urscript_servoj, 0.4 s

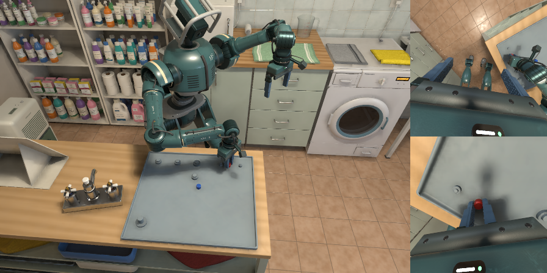R joints 71 36 -77 98 75 -94 53, 467 -148 883, 0 0 -100, 11 -99 0, 19. L joints 122 18 -96 69 -63 104 -127, 494 86 1191, 0 0 -100, 0 -100 0, 110. Torso joints 384. Base. Camera 1053 -779 1837, -56 48 -68, 66 75 -2
servoj([1.2370, 0.6329, -1.3412, 1.7111, 1.3116, -1.6362, 0.9248]) # right
rq_move(211) # right
servoj([2.1300, 0.3139, -1.6782, 1.2060, -1.0928, 1.8207, -2.2173]) # left
rq_move(0) # left
set_torso([0.384])
set_base([0.000, 0.000, 0.0000])

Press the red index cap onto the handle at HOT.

servoj([1.2608, 0.6482, -1.3206, 1.7342, 1.3389, -1.6690, 0.9294]) # right
rq_move(239) # right
servoj([2.1304, 0.3142, -1.6780, 1.2070, -1.0926, 1.8206, -2.2166]) # left
